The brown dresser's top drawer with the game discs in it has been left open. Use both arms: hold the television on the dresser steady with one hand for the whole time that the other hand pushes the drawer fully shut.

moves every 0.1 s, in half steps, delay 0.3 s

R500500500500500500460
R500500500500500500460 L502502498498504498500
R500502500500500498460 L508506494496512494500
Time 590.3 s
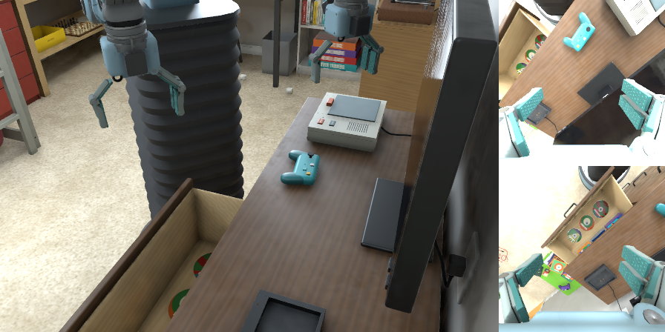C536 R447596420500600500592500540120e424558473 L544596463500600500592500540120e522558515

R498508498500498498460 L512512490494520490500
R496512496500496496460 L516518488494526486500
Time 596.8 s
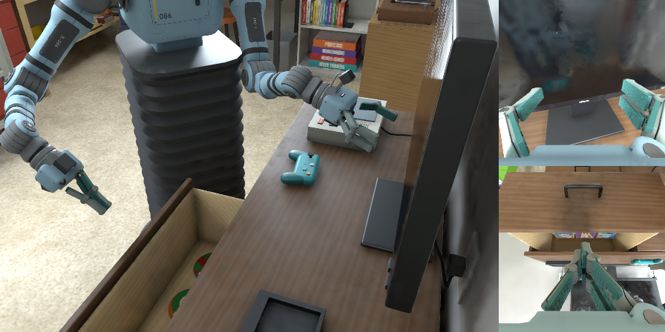C536 R411664436572564472536500593000e351622509 L570626453580526446444500417120e502630537

R500538500e500540500 L500540502e500540500
R500540500e500540500 L500542500e500540500
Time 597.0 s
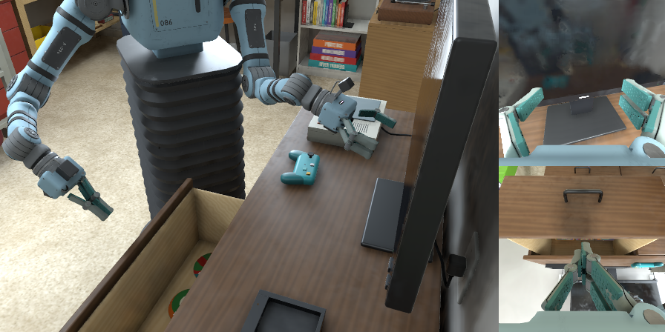C536 R411668437572564472536500593000e350626510 L570631453580526446444500417120e502635537

R500542500e500542500 L502540500e502540498
R500538500e500540500 L500538500e502540498
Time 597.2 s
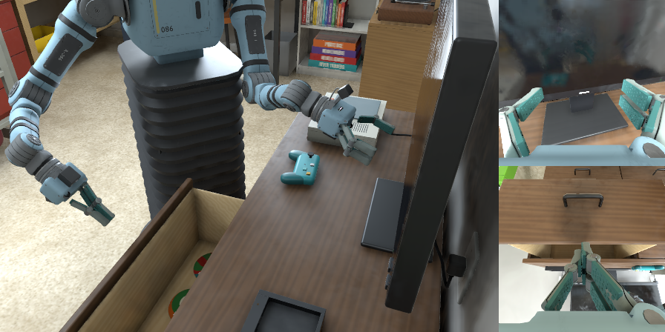C536 R411672437572564472536500593000e350631509 L570635453580526446444500417120e502639538

R500540500e500540500 L500540500e500540500
R500538500e500540500 L500538500e500540500
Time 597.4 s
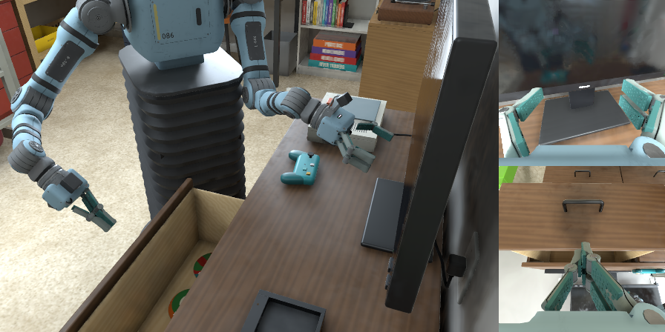C536 R411677437572564472536500593000e351635509 L570640453580526446444500417120e502644537

R500538500e500540500 L500540500e500540500
R500540500e500540500 L500540500e500540500
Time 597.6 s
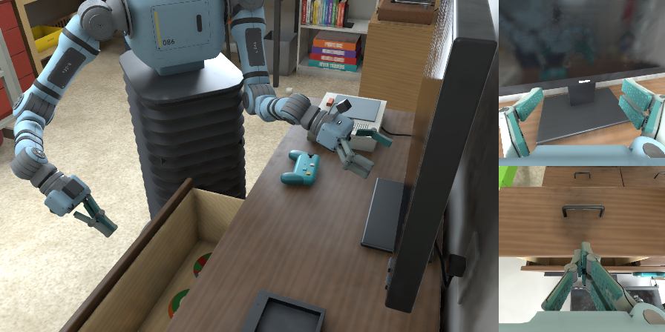C536 R411682437572564472536500593000e351640509 L570644453580526446444500417120e502648537

R500540502e500540500 L500540502e500540500
R500536500e498538500 L500534502e500538498
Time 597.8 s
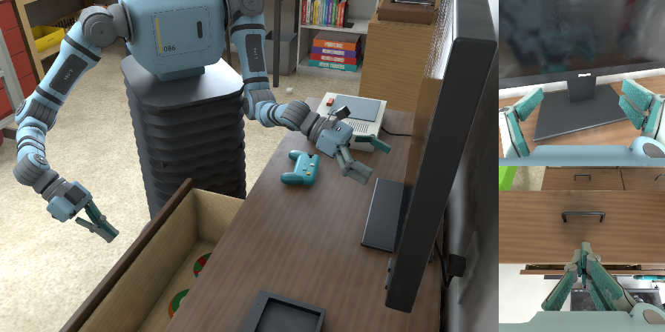C536 R411686437571564472536500593000e350644509 L570648453580525446444500417120e502653537

R500532500e496536500 L500532500e500538496
R500522500e494528498 L500524500e502532496
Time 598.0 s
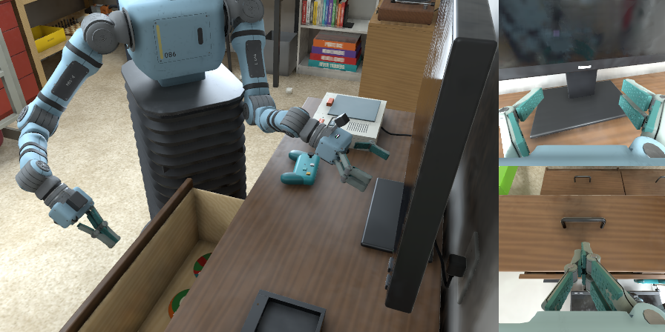C536 R411690437572564472536500593000e350648509 L570652453580526446444500417120e502657537

R500514502e496518500 L500514500e500520498
L500504500
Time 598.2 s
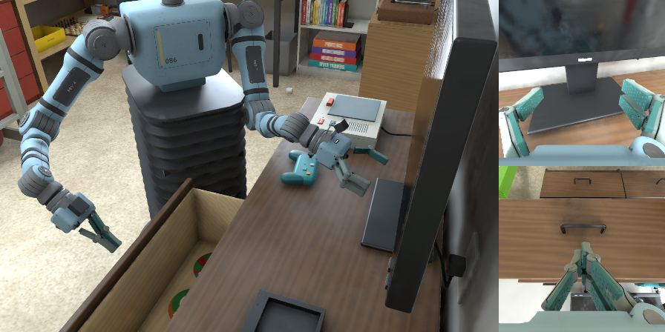C536 R411694437571564472536500593000e350653509 L570656453580526446444500417120e502661537

R500502500
hold
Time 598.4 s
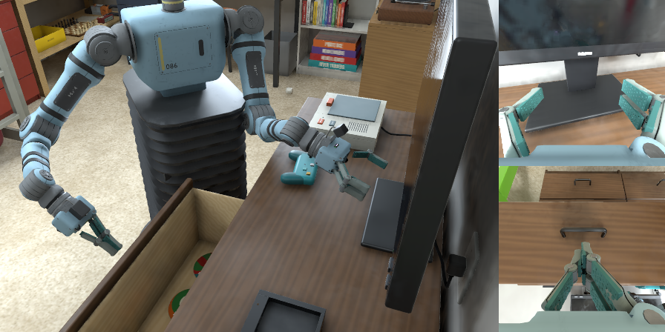C536 R411695437571564472536500593000e349655509 L570658453580526446444500417120e502664537

hold
L502502500
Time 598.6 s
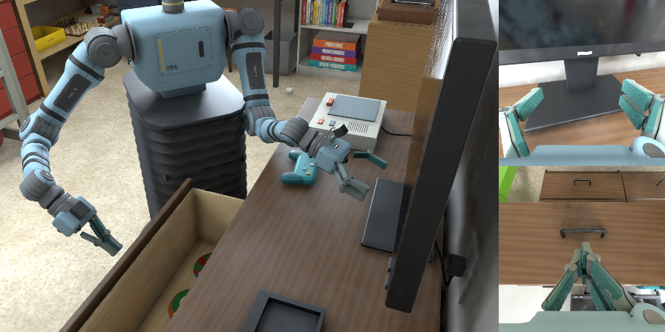C536 R411695437572564472536500593000e349655509 L570658453580526446444500417120e502664537

R504500500 L510504494
R506500500 L520506488
R512500496 L530510480
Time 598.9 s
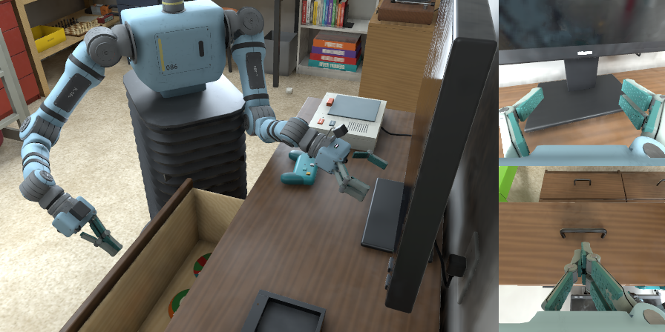C536 R411695437572564472536500593000e350655509 L570658453580526446444500417120e502664537

R516500494 L542512472
R518500494 L554516464
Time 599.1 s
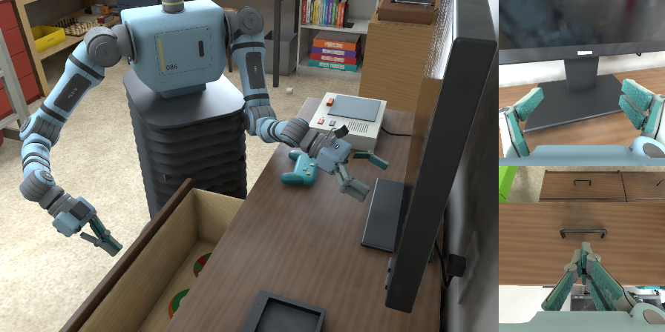C536 R411695437571564472536500593000e350655509 L571658452580525446444500417120e504663536

R518500494 L560518462
R518498492 L554516466502500502500
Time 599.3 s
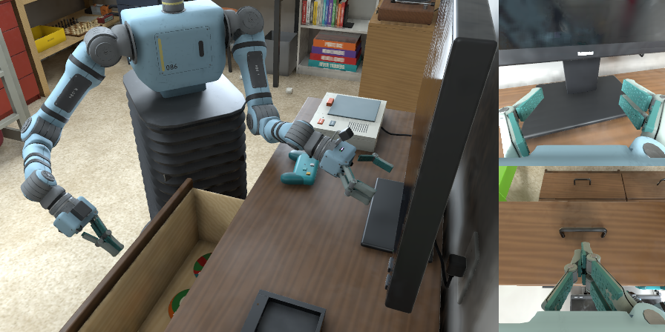C536 R412695436572564472536500593000e352656508 L575659450580525446444500417120e508660534

R516498494 L544512472502502502491
R512500496 L536508478
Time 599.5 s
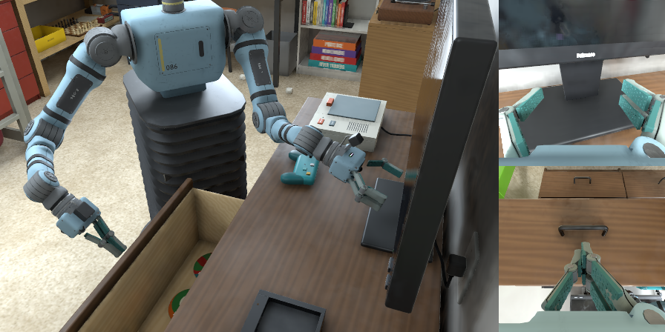C536 R414695435571564472536500593000e354657508 L582661445580525446444500417120e513655530

R506500498 L524506484
R504500500 L512504492
